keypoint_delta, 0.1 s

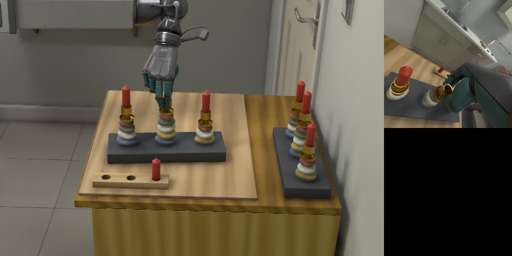R -46 707 1437, 0 100 0, -23 0 -97, 19, tips 13 30 121, 23 65 122, 7 64 123, -8 29 64, -17 31 56. Base. Camera 1667, 1 48 88, 100 -3 0

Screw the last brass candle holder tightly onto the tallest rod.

R501499500499500484502500514t507527488i498488496m499485494r499500499l500500501 B500500500
